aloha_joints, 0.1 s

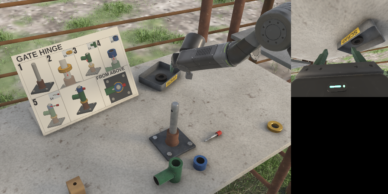R joints 17 62 58 -36 36 -118, 758 -345 82, 35 -46 -82, 81 59 1, 78. Torso joints 481. Camera 363 615 742, 40 -67 -62, -86 -52 0
[0.293, 1.083, 1.014, -0.629, 0.622, -2.056, 0.71, 0.481]

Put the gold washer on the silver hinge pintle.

[0.299, 1.001, 1.217, -0.779, 0.591, -1.813, 0.71, 0.481]
